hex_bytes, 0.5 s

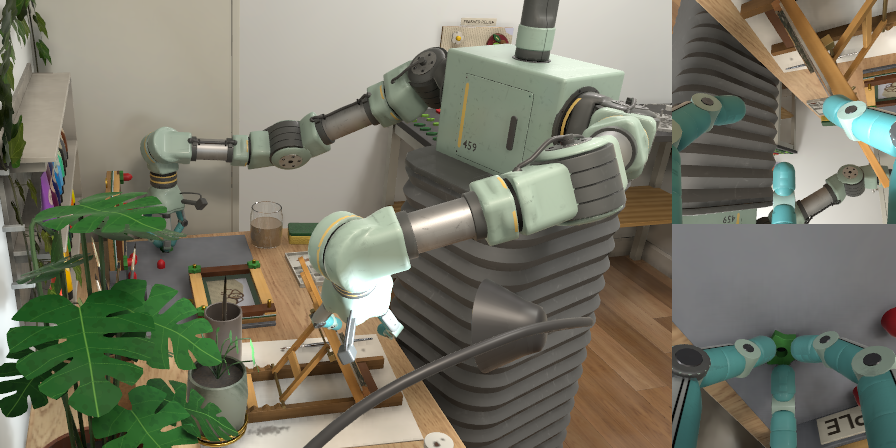R -354 736 1444, -1 100 -1, -66 -1 -75, 14, tips 0 -15 144, 13 7 145, -13 7 145. L 70 528 850, 13 75 65, -91 36 -22, 61, tips 0 39 147, 33 -19 146, -33 -19 146. Base. Camera 763, 3 42 91, 100 -6 0

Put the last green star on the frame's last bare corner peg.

7F7801746800800800FFF80080B7F37F47FF7F380D7FF7F47FD80680180080080091B800800800800800800800800800800800800
